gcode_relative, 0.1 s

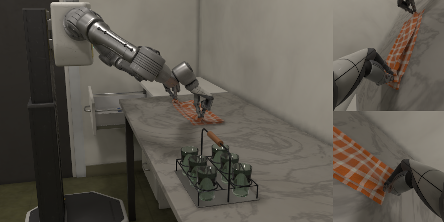R 605 -264 845, -5 0 -100, 100 0 -5, 0, tips 17 41 135, 20 55 136, 7 49 68, -11 47 60. L 591 132 842, 33 0 -94, -69 68 -24, 0, tips 17 -41 135, 22 -54 136, 7 -48 68, -11 -46 60. Base. Camera 22 -1833 1319, 24 93 -26, 97 -25 0

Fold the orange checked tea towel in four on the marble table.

T1 G91 G1 X-1.4 Y-0.2 Z-0.5
T2 G91 G1 X-2.4 Y0.2 Z-0.3 A0.0 B-3.0 C0.3 S0.0
